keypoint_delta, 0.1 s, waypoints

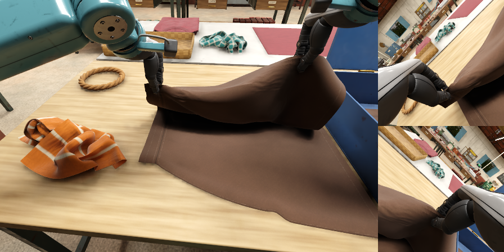R 245 167 391, 1 99 14, 10 -14 99, 0, tips 17 35 124, 22 50 126, 5 47 124. L -79 226 396, 1 99 11, -12 11 -99, 0, tips 17 -37 125, 21 -51 126, 5 -49 126. Base. Head 0 42. Camera 354, 0 67 74, 100 0 0

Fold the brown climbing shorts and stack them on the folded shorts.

R499501501501499499501499499t504541477i496471483m500489493 L500500502499500496499500496t504458476i496527483m500516490 B501500500 E500501
